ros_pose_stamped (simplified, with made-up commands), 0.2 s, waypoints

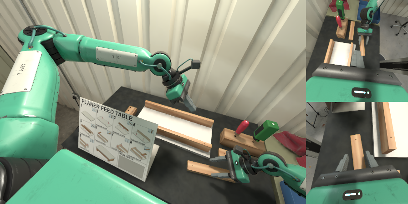R 416 -149 62, -11 67 -73, 99 16 0, 55. L 483 18 326, -1 -67 -74, -100 2 0, 0. Base. Head 23 44. Camera 131 32 663, 66 29 -69, 39 -92 0
right_pose: {position: {x: 0.4155, y: -0.1494, z: 0.0624}, orientation: {x: -0.601, y: -0.711, z: -0.237, w: 0.278}}
right_gripper: {position: 0.0548}
left_pose: {position: {x: 0.4829, y: 0.0184, z: 0.3264}, orientation: {x: 0.654, y: -0.665, z: 0.253, w: 0.256}}
left_gripper: {position: 0.0000}
base: {forward: 0.0000, left: 0.0000, turn_left: 0.000}
head: {pan: 0.405, tilt: 0.762}

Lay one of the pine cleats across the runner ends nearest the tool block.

right_pose: {position: {x: 0.4161, y: -0.1490, z: 0.0406}, orientation: {x: -0.601, y: -0.711, z: -0.237, w: 0.278}}
left_pose: {position: {x: 0.4831, y: 0.0183, z: 0.3263}, orientation: {x: 0.654, y: -0.665, z: 0.253, w: 0.256}}
left_gripper: {position: 0.0003}
base: {forward: -0.0001, left: -0.0002, turn_left: 0.000}
